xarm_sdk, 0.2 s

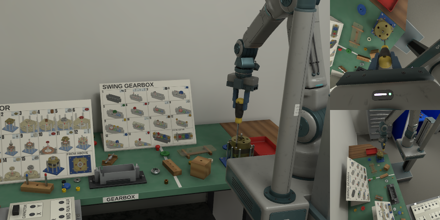R 415 78 274, -5 4 -100, -76 -65 2, 31. Base. Camera -1018 715 846, 91 -21 -36, -22 -97 2
arm.set_servo_cartesian([414.6, 77.6, 273.6, 179.1, 3.4, -49.5])
arm.set_gripper_position(240)
base.move(0.0, 0.0, 0.0)

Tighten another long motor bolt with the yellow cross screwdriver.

arm.set_servo_cartesian([415.1, 79.2, 273.6, 179.4, 3.6, -20.5])
arm.set_gripper_position(169)
